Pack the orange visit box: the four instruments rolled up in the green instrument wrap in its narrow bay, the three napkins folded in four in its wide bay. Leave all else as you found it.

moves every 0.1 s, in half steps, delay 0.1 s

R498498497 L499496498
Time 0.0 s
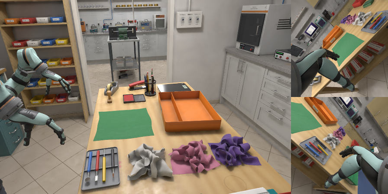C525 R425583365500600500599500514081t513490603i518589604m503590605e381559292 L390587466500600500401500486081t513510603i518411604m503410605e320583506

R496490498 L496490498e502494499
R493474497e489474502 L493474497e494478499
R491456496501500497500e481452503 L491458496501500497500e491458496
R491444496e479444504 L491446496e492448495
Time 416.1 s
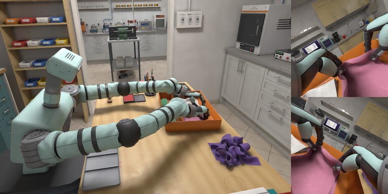C525 R570624460536584540591459504000t513531606i514544606m504542606e481591386 L572622482541586469409542496000t514466603i517453605m504454605e462605519

R517514501500502496500 L518514503
R510508501 L510508501501500497500
R502502499 L502504499
R496498498499500498500 L494498499499498498500
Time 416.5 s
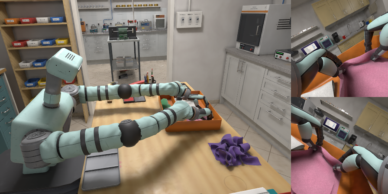C525 R574627460538584539590457504000t513531606i514544606m504541606e481595391 L577625482542585468410543497000t514466603i517453605m504454605e465605510

hold
hold
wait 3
R493498497
hold
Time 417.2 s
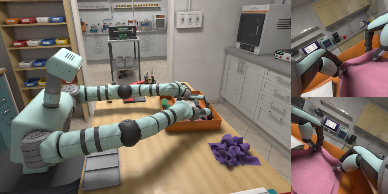C525 R574627460538584539590457504000t513531606i514544606m504541606e481595391 L577625482542585468410544496000t514466603i517453605m504453605e465606510

hold
hold
R499498498 L489502498
R504498500 L487506499
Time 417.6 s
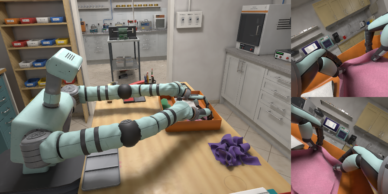C525 R574627460538584539590457504000t513531606i514544606m504541606e481595391 L577625482542585468410544496000t514466603i517453605m504453605e465606510

R502498499 L487504499
L490500499
hold
hold
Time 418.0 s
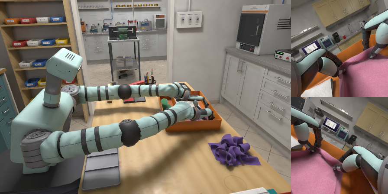C525 R575627460538584539590457504000t513531606i514544606m504542606e481596393 L576627482543585468410544496000t514466603i517453605m504454605e464607512

hold
hold
L490498499
L487498499
hold
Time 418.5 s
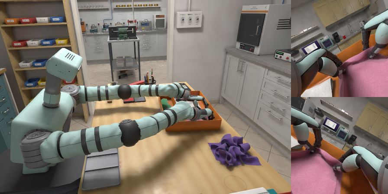C525 R575627460538584539590457504000t513531606i514544606m504542606e481596393 L576627482543585468410544496000t514466603i517453605m504454605e464607512

L490496499
L492496498
hold
Rt502518493i503487495m500494496 Lt500491497i500507498m500503499
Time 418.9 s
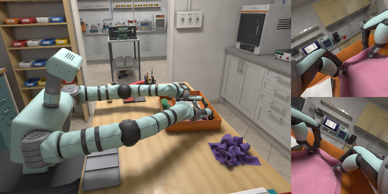C525 R575627460538584539590457504000t513531606i514544606m504542606e481596393 L575627482542585468410544496000t514466603i517453605m504454605e464607514

Rt501509496i503494498m500501498 Lt500498499i501501499m500498500
Rt499496499i502508500m500512500 Lt499509501i501492501m500491501
Rt498487499i499516500m500518501 Lt499514501i501487500m500488500
Rt499486500i499517499m500516500 Lt499515501i500488501m500489500
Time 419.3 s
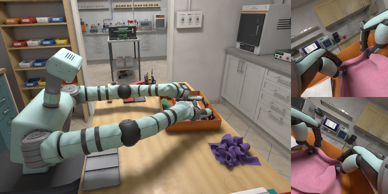C525 R575627460538584539590457504004t513531604i518547606m503547605e481596393 L575627482542585468410544496008t513470604i518449605m504448605e464607514

Rt500490500i499511499 Lt500509500m500494500
Ri499503500m500504500 Lt500504500i500498500
Lt500501500
Ri500499500
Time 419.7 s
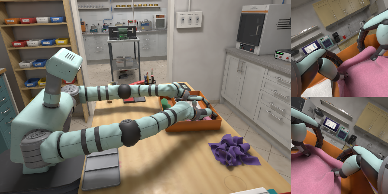C525 R575627460538584539590457504028t513519604i518560605m503559605e481596393 L575627482542585468410544496028t513481604i518440605m504440605e464607514

hold
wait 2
R499490498 L494490499
R503484501 L497484499
R504482500 L497482499
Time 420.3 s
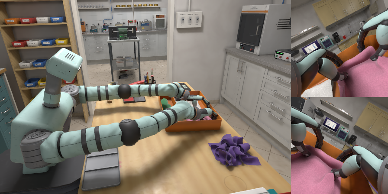C525 R576627460538584539590457504028t513519604i518559605m503560605e481596394 L576626482542585468410544496028t513481604i518440605m504440605e464607513

R504484500 L496482498
R502488499
R496494498 L493494500
hold
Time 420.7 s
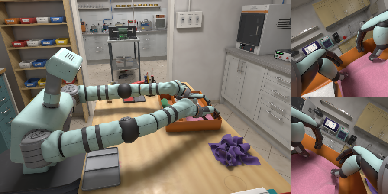C525 R578624461538584539590457504028t513519604i518559605m503559605e480597398 L576623482542585468410543496028t513481604i518440605m504440605e465605511

hold
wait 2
R491498496
R490498495m500502500
Rm500501500
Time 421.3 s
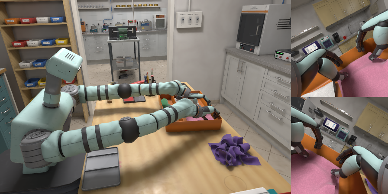C525 R578624461539584539590457504028t513519604i518559605m503559605e480597398 L576624482542585468410544496028t513481604i518440605m504440605e465605511

hold
hold
R483482496497502502500 L483480499504500502500
R477464493493502504500 L473462498507498503500
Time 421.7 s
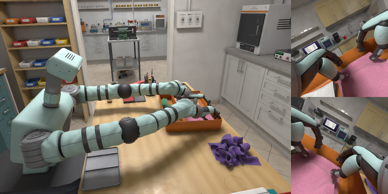C525 R578624460538584539590457504028t513519604i518559605m503560605e480596397 L576624482542585468410544496028t513481604i518440605m504440605e465605511

R464446488490502506500 L460446497510498505500
R453440482485502510500 L450440499514498510500e492462531
R448440471481502512500 L444440498514500515500e492456524
R449444464481500515500 L443444496514502517500
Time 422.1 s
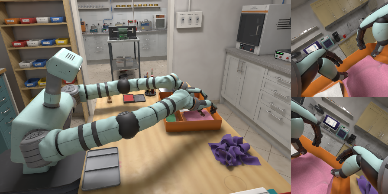C525 R572615458535588532592461505028t513519604i518559605m503560605e479586392 L570614483539589475408540498028t513481604i518440605m504440605e462599519

R447446458482500516500 L442448494515502519500
R444452453480500517500 L439454494515502519500
R444460450480500517500 L439458494514506517500
R446464449482500516500 L442464494515508516500
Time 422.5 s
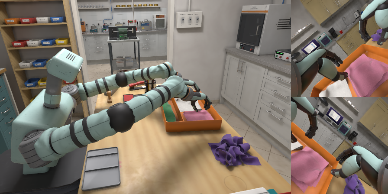C525 R560604449526595519596472510028t513519604i518559605m503560605e476574383 L557604482527595485404528502028t513481604i518440605m504440605e460590524

R446470449482498516500 L444470493516506518500
R448474448483498518500 L445472492516506518500
R456480454485500514500 L454480494514506515500
R467486467490500511500 L466486495509506511500
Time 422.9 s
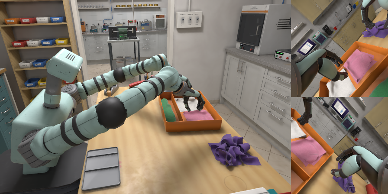C525 R549598438515599506598485513028t513519604i518559605m503560605e471565374 L545597481515599495402516509028t513481604i518440605m504440605e457584525

R480492484494498506500 L482492497
L492496498
R497498499 L497498499501500502500
L497496499
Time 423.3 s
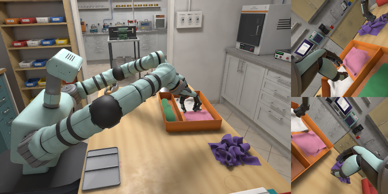C525 R545597433510599502598490514028t513519604i518559605m503560605e469563371 L540596481511599499401511512028t513481604i518440605m504440605e457582526

hold
hold
R497496499
L498498501
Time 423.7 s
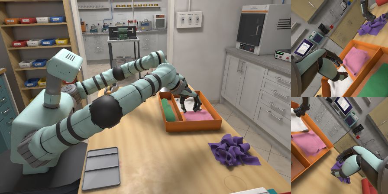C525 R545597433510599502598490514028t513519604i518559605m503560605e469563371 L540596481510599499401510512028t513481604i518440605m504440605e457582525

L501498502
hold
hold
hold
B500497500
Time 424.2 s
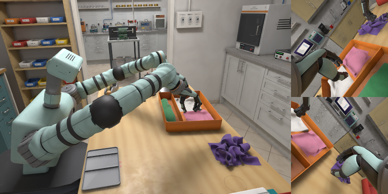C525 R545597433510600502598490514028t513519604i518559605m503560605e469563371 L541596481510599499401510512028t513481604i518440605m504440605e457582525

B500489500
B500476500
B500463500
B500453500
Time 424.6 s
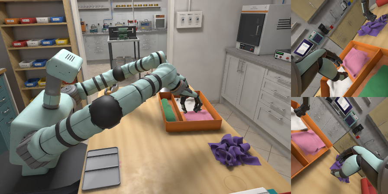C525 R545596430510599501598490514028t513519604i518559605m503560605e470563366 L541596478510599498401510512028t513481604i518440605m504440605e458582520

B500445500
B500440500
B500439500
B500441500
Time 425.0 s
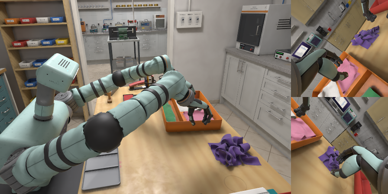C525 R549597405510600502598490514028t513519604i518559605m503560605e473563343 L545596453510599499401510512028t513481604i518440605m504440605e461582497

B500445500
B500453500
B500463500
B500475500
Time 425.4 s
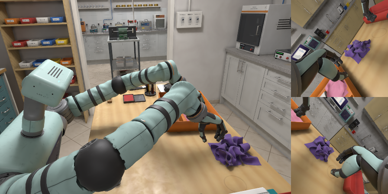C525 R552597380510600502598490514028t513519604i518559605m503560605e477563319 L548596429510599500401510512028t513481604i518440605m504440605e464582473

B500488500
hold
hold
hold
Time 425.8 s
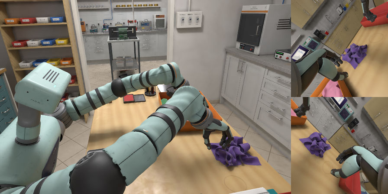C525 R553597374510600502598490514028t513519604i518559605m503560605e478562313 L549596423510599499401510512028t513481604i518440605m504440605e465582467

hold
R506506510502496499500t500502500i500499500m500498500 L506508494501506497500t500502500i500498500m500498500
R515514531501492497500t500505500i500495500m500495500 L515522498500512496500
R524526549501486494500m500495500 L529538501498516494500i500498500
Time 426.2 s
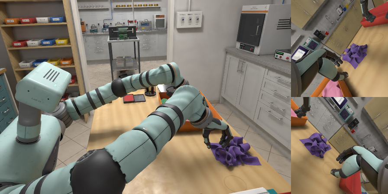C525 R553597376510599502598490516028t513519604i518559605m503560605e478563314 L550597422511599499402511514029t513481604i518440605m504440605e465583467

R530534559502482492500t500507499i500496499m500498499 L538552500497522492500
R531540556502482492500t500501500i500499500m500499500 L540558496497524492500
R529540553502484492500t500505498i500496499m500498499 L542558495497522492500
R526544545503484493500t501512497i500491498m500495499 L542558492497522492500
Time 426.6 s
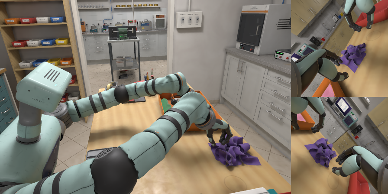C525 R559604386513599504596486525017t513525604i518554605m503556605e483570323 L557606422514599496405515526032t513483604i518438605m504438605e468592465

R523546540503486493500t500501500i500499500m500499500 L540558491498522494500
R518538529501488494500t500495502i500504501m500501501 L532550491498516494500
R512528519502492496500 L523536492500512496500
R504512510 L510516496
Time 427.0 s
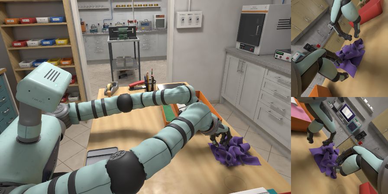C525 R566615397517598506591482537011t513528604i518552605m503553605e486579331 L568621421518598491412520542032t513483604i518438605m504438605e472600458

hold
hold
hold
hold
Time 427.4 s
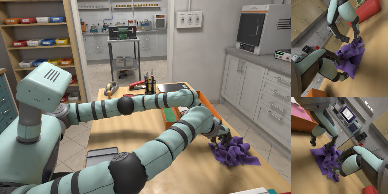C525 R567616398517598508591481538017t513524605i518554605m503554605e486581332 L570623420518598491413520545032t513483604i518438605m504438605e472600455

hold
R497498499 L493496497
R500498500
hold
